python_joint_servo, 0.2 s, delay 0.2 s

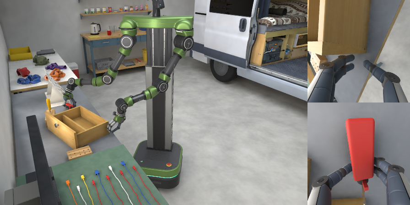R joints 88 25 61 38 -67 116, 175 -785 35, 5 4 -100, -85 53 -2, 34, tips 0 -20 140, 12 31 148, -12 31 148. L joints -47 29 54 12 -84 4, 484 -275 38, 35 -53 -78, -68 43 -59, 20, tips 0 19 146, 12 -18 147, -12 -18 147. Torso joints 660. Base. Camera 2001 369 1045, -88 -18 -43, -20 98 -1
right.servo_j([1.528, 0.442, 1.059, 0.665, -1.171, 2.032])
right.gripper.move(0.034)
right.move_thumb(0.000, -0.020, 0.140)
right.move_index(0.012, 0.031, 0.148)
right.move_middle(-0.012, 0.031, 0.148)
left.servo_j([-0.828, 0.510, 0.938, 0.213, -1.472, 0.074])
left.gripper.move(0.020)
left.move_thumb(0.000, 0.019, 0.146)
left.move_index(0.012, -0.018, 0.147)
left.move_middle(-0.012, -0.018, 0.147)
torso.move(0.660)
base.move(0.000, 0.000, 0.000)

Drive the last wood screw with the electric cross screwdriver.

right.servo_j([1.519, 0.426, 1.085, 0.659, -1.172, 2.046])
right.gripper.move(0.019)
right.move_thumb(0.000, 0.018, 0.114)
right.move_index(0.012, -0.009, 0.132)
right.move_middle(-0.012, -0.009, 0.132)
left.servo_j([-0.832, 0.515, 0.930, 0.214, -1.467, 0.077])
